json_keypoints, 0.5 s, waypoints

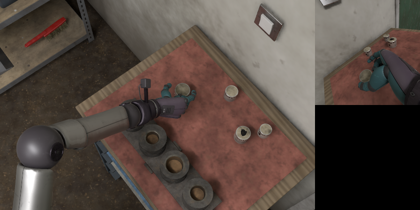R 714 326 93, 63 52 -57, 64 -77 0, 45, tips 15 6 124, 15 88 126, 6 43 74, -10 40 66, -22 40 59. Camera 344 -130 1329, 21 34 -92, 84 -54 -1
{"arm": {"points": [638.0, 263.6, 161.8, 693.2, 351.2, 93.0, 734.5, 301.5, 93.2], "thumb": [15.1, 5.9, 124.0], "index": [14.9, 87.8, 125.6], "middle": [6.4, 43.2, 74.0], "ring": [-9.5, 40.1, 66.4], "little": [-21.5, 39.5, 59.5]}}

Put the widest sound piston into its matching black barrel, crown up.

{"arm": {"points": [648.0, 272.3, 132.3, 702.9, 360.0, 63.4, 744.2, 310.5, 63.6], "thumb": [15.0, 6.2, 123.8], "index": [15.3, 87.4, 125.0], "middle": [6.4, 43.2, 74.1], "ring": [-9.5, 40.1, 66.5], "little": [-21.4, 39.5, 59.5]}}
